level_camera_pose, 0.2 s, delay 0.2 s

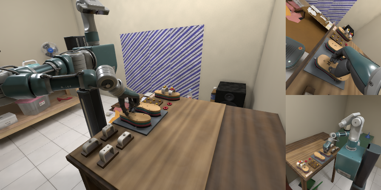R -92 320 565, 2 100 -2, 56 1 83, 17, tips 15 31 124, 23 61 125, 6 63 125, -10 40 66, -21 39 60. Base. Camera 390, -3 39 92, 100 9 0
R477580391502600498556501583017t500500500i500500500m500500500r500500500l500500500 B500500500

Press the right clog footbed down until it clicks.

R477580391501600499556501583026t501497501i500508502m501503501r500499500l499500500
